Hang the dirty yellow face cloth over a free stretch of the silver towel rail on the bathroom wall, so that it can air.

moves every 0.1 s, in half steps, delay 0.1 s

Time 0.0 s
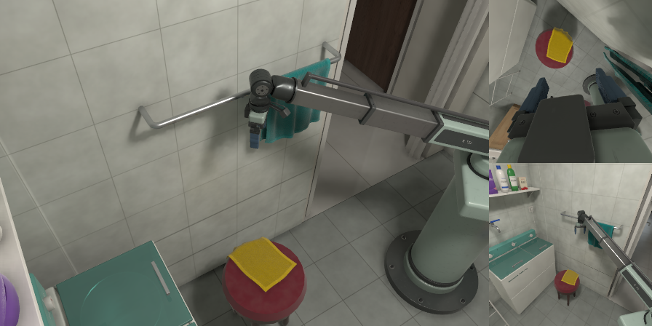C549 R518768513500600501525499597094e541719515

hold
R505512489500498500500
R517528473500496500500
R526546457500494500500
R533560447500492500500
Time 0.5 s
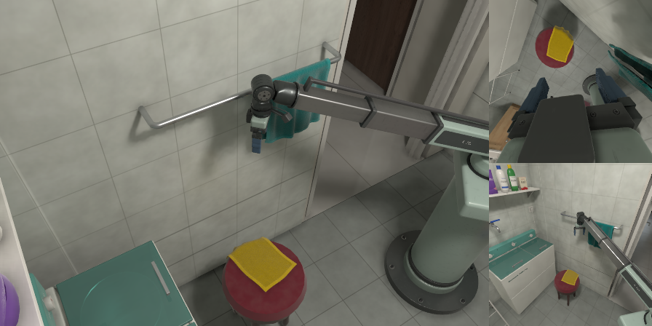C549 R520772509500600501523499597094e542721513

R535572444500488500500
R534580445499486502497
R532588452497482500500
R530592458498478499494
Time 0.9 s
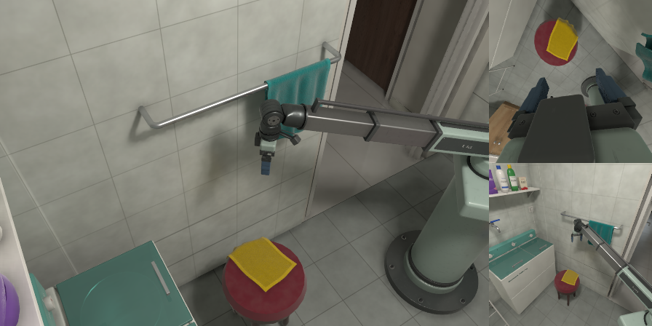C549 R527787497500600500514500599094e550735503

R525598469500474500500
R520598475500472500500
R519600477500472500500
R517600480500472500495
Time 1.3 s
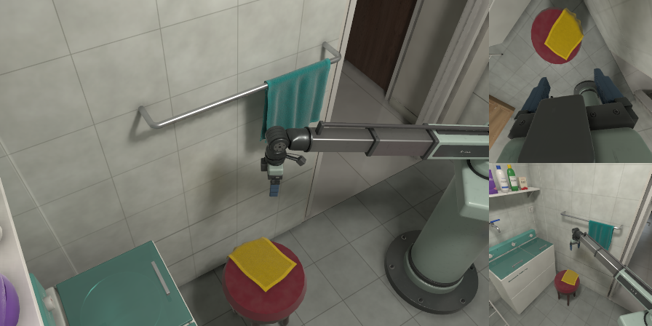C549 R532809491500600500494500600088e555754496

R517602483500470500500
R516604482500470500500
R517604480500470500500
R517600483500470500495
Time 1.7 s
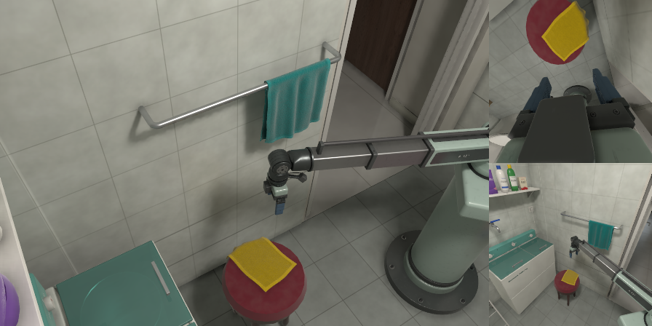C549 R535831486500600500472500596083e559773493

R517602483499470502500
R516604482499472502497
R514600483500474500500
R513600485500476500500
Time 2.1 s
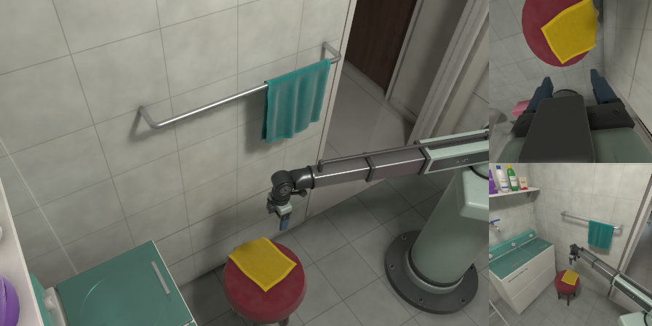C549 R539853483500600500452500588075e563793489

R513604485500478500500
R513604485500482500500
R509604487500484500500
R508602489500486500500
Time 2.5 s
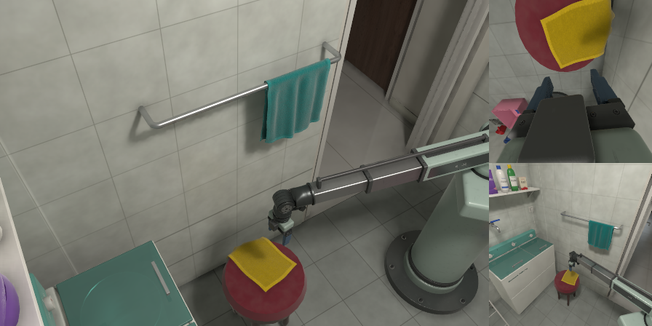C549 R542875479500600500439500579075e565813486

R507598490500490500500
R506590492500492500500
R503574495500494500500
R503558495500496500500
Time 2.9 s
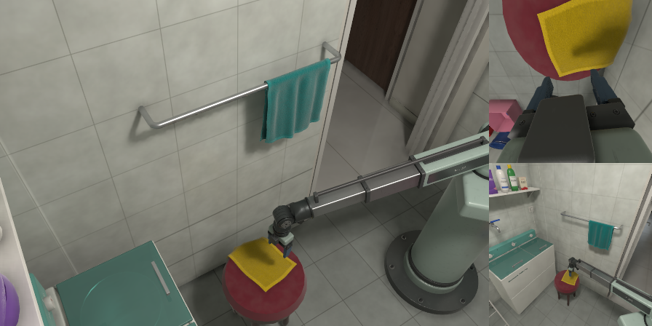C549 R543896477500600500433500574075e566831484

R501532496
hold
R500502500
hold
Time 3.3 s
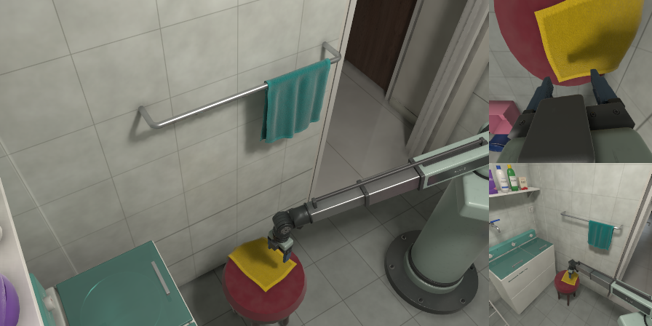C549 R543902477500600500432500574075e566839484

hold
R496514495
R492540487
R485564480
R481578474499498502500
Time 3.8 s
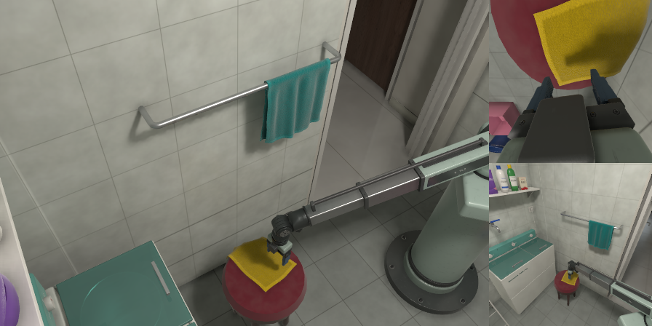C549 R542908475500600500432500574075e566842483

R485580477
R490570486
R495554494
R497538498
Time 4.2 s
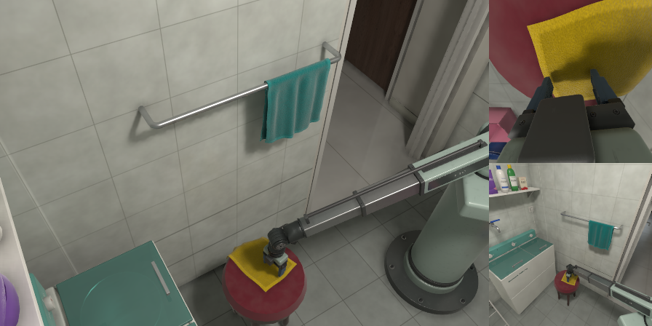C549 R539923471500600500432500573075e562857479

R498524499
R500514500
R500510500
R500506500
hold
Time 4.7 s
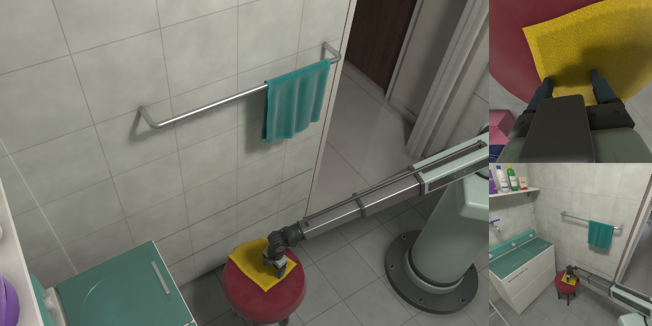C549 R539926471499600500432499573075e562861478

hold
R500506500500500497490
R500506500500500497490
R500506500500500500490
hold
